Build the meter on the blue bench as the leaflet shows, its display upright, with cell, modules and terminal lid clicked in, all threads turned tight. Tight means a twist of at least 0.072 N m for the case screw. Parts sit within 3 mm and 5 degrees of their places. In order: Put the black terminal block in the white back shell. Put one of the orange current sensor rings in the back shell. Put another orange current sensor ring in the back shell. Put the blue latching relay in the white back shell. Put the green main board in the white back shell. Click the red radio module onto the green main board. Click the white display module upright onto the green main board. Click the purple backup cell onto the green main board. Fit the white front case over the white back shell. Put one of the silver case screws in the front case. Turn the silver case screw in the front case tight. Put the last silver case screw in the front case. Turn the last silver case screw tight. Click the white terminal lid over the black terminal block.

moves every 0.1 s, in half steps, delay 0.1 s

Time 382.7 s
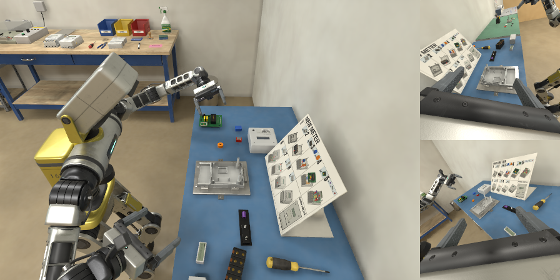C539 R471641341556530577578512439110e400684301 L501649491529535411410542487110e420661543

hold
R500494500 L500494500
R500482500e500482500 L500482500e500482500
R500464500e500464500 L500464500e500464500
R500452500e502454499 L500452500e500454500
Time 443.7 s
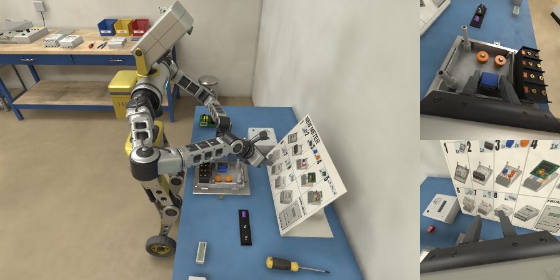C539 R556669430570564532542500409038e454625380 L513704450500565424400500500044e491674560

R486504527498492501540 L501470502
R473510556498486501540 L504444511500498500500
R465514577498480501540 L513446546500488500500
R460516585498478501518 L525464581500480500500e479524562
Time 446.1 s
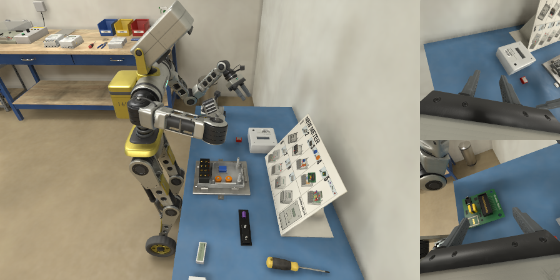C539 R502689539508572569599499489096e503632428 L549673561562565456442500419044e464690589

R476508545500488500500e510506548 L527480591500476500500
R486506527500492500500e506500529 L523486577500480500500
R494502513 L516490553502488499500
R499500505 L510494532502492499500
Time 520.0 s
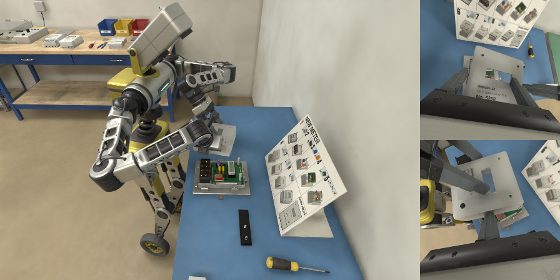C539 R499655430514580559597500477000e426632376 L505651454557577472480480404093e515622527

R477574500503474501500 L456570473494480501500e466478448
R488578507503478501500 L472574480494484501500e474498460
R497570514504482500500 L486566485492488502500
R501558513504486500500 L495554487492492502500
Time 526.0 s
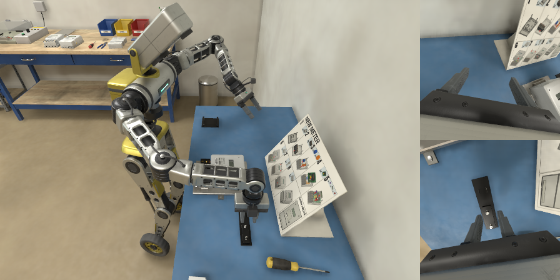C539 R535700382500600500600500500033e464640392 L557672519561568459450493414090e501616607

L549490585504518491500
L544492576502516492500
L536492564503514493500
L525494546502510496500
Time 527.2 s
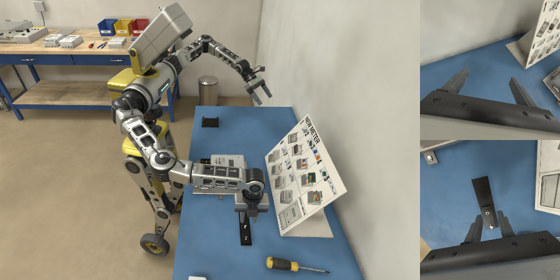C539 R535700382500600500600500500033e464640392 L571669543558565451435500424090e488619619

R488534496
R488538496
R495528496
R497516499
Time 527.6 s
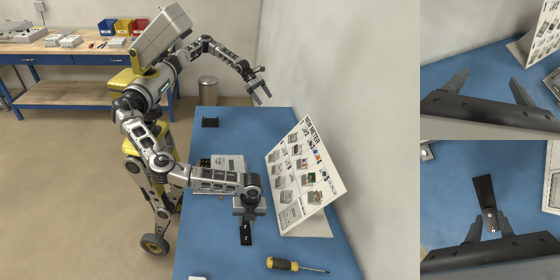C539 R533705382500600500600500500033e462642391 L571669543558565451435500424090e488619619

R500508500
R500502500502502499500
hold
R500500500500500500500
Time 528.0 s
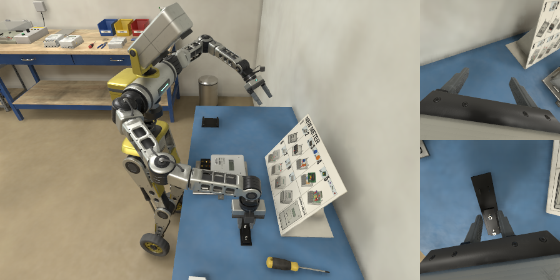C539 R533707381500600500600500500033e462643392 L571669543558565451435500424090e488619619

hold
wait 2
R500498500500500500467
hold
R500500500
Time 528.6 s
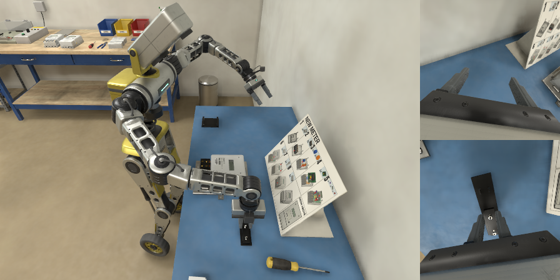C539 R533707381500600500600500500010e462643392 L571669543558565451435500424090e488619619

hold
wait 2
R500470500500498500500
R500438500500494500500
R500412500500488500500
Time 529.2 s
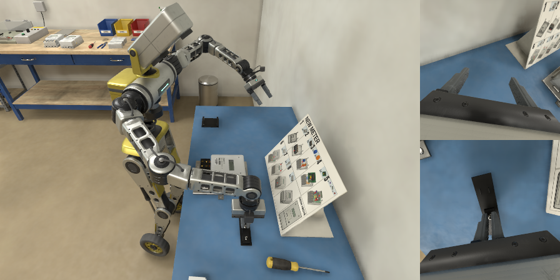C539 R533705381500600500600500500008e462642391 L571669543558565451435500424090e488619619

R500404504501480502500
R499404522501470502500
R500416547500460500500
R498442574500454500500
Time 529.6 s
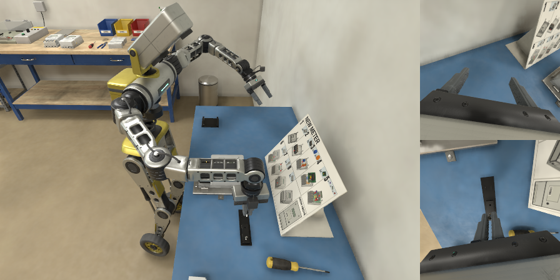C539 R533686383500600500599500515008e461634389 L571669543558565451435500424090e488619619

R497466593501452502500
R498484602501450502500
R497494604500452500500
R496498605500454500500
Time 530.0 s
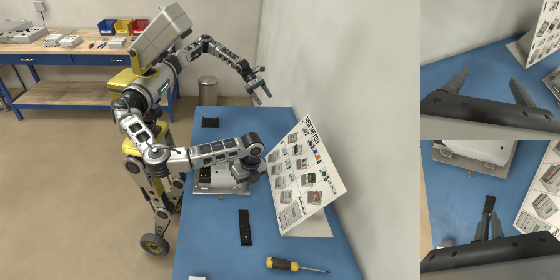C539 R533677401500600500587500548008e462631390 L571669543558565451435500424090e488619619

R497500604501452502500
R497500604503452501500
R498500606502454499500
R497500604500454500500
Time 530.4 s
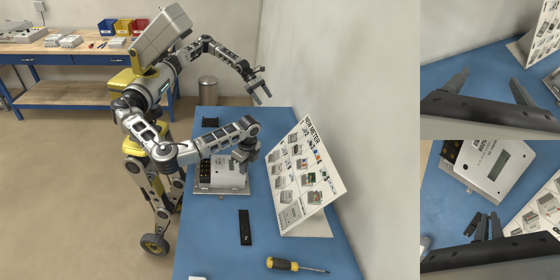C539 R532676424500600500565500576008e467632394 L571669543558565451435500424090e488619619

R497500604500452500500
R498504602500452500500
R498512594502456499500
R498522571502466499500
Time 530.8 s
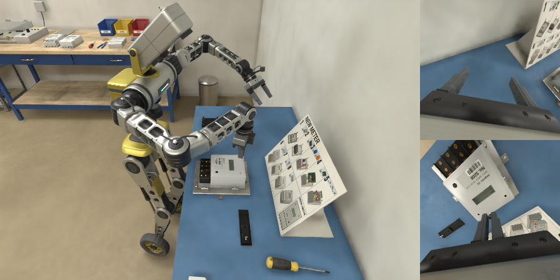C539 R531677446500600500535500594008e475633402 L571669543558565451435500424090e488619619

R499528545500478500500
R501522521500488500500
R500512507
hold
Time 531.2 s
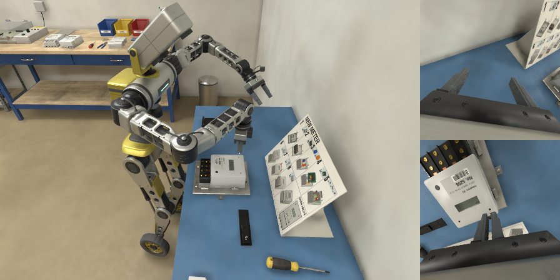C539 R531681457500600500517500599008e479635408 L571669543558565451435500424090e488619619

hold
hold
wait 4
R496512498
R495522496
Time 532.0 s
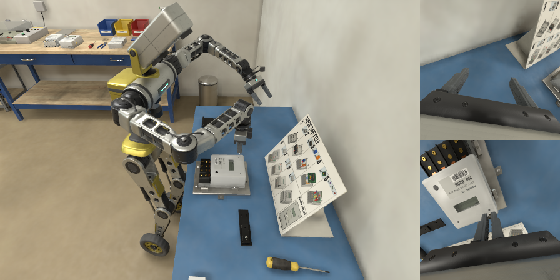C539 R531682457500600500517500599008e479635408 L571669543558565451435500424090e488619619

R496522498
R497516499
R500510500
R503504498
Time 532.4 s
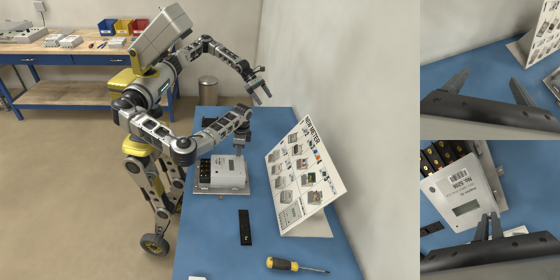C539 R530686457500600500517500599008e478637407 L571669543558565451435500424090e488619619

R502502499
hold
R500502500
R503502501
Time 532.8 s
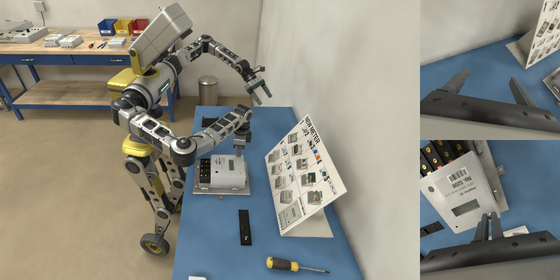C539 R530687456500600500517500599008e478637407 L571669543558565451435500424090e488619619

hold
R500502500
hold
R502502499
hold
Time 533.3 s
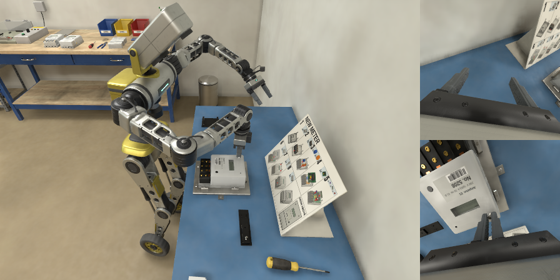C539 R531687456500600500517500599008e478638407 L571669543558565451435500424090e488619619

R498502501
hold
R500502500
R502502499
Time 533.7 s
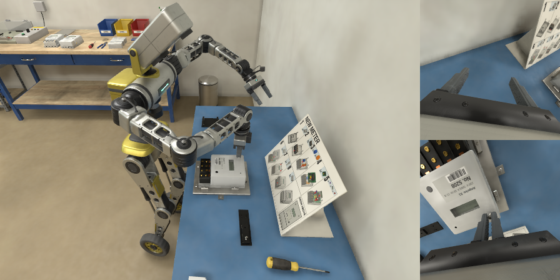C539 R531688457500600500517500599008e478638407 L571669543558565451435500424090e488619619

R500504500
hold
hold
hold
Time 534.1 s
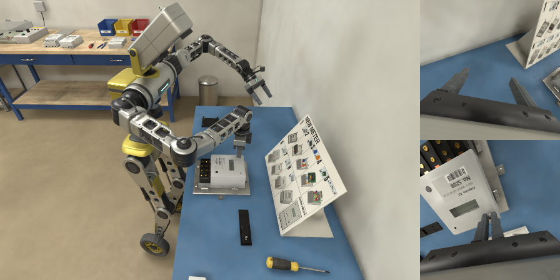C539 R531688457500600500517500599008e478638407 L571669543558565451435500424090e488619619

R500504500
R500510500
R499514498
R499512498
hold
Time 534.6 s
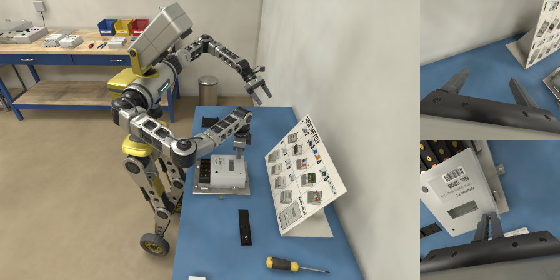C539 R531690457500600500517500599008e478639407 L571669543558565451435500424090e488619619

hold
R500504500499512503500
R500502500499528503500
R500502500500562500500
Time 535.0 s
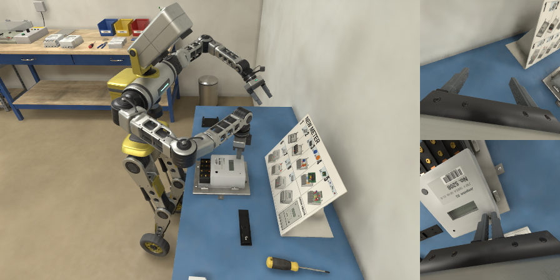C539 R531690457500600500523500597008e478639407 L571669543558565451435500424090e488619619

R500502500500592500500
R502502499500608500500
R502502499500612500500
R500502500500612500500
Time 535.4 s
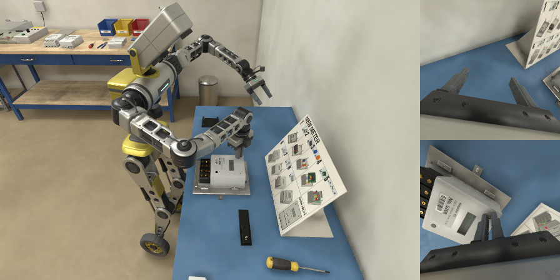C539 R531690457500600500578500562008e478640407 L571669543558565451435500424090e488619619

R500502500498612501500
R499502498498610501500
R499502498500610500500
R499502498500612500500
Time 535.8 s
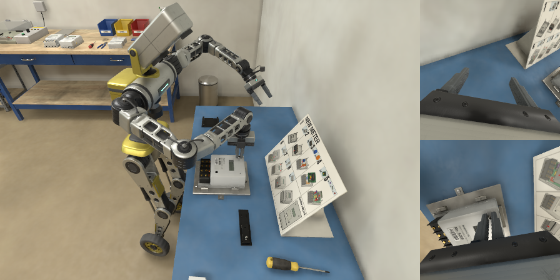C539 R531690457500600500599500486008e478642408 L571669543558565451435500424090e488619619

R497502499500612500500
R497502499498610501500
R497502499499610503500
R500502500501612502500
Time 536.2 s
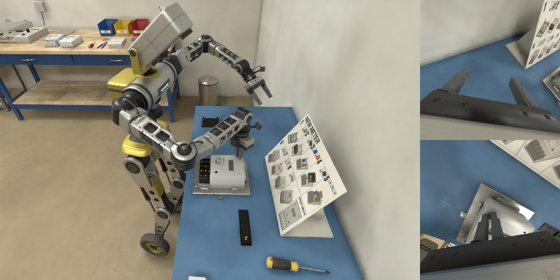C539 R531690457500600500557500418008e478644409 L571669543558565451435500424090e488619619

R498502501500612500500
R498502501500610500500
R498502501500610500500
R498502501500610500500
